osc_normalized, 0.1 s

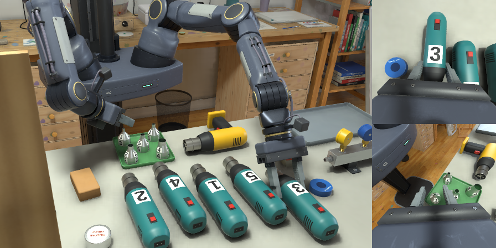R 385 -118 82, -33 71 -62, 91 42 0, 45. L 794 123 29, 58 -11 -81, -19 -98 0, 54. Camera 1245 -460 574, -74 47 -48, 52 85 4

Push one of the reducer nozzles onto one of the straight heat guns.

[0.000, 0.000, 0.000, 0.000, 0.000, 0.000, 0.19, -0.045, 0.015, 0.000, 0.001, 0.000, 0.018, 0.27]
